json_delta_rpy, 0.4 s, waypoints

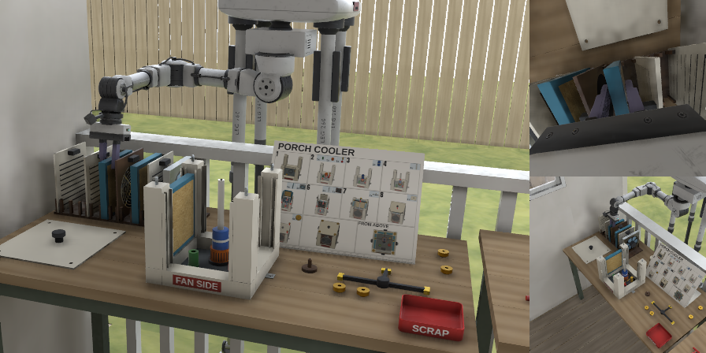R 620 -397 169, 18 0 -98, -1 -100 0, 27. Base. Camera 2147 493 658, -93 -25 -29, -27 96 3

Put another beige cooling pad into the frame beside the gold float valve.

{"arm": {"position": {"x": 0.2, "y": 0.3, "z": 13.8}, "rotation": {"roll": 0.0, "pitch": -0.1, "yaw": 0.0}, "grip": 0.15}, "base": {"forward": 0.1, "left": 0.0, "turn_left": 0.0}}
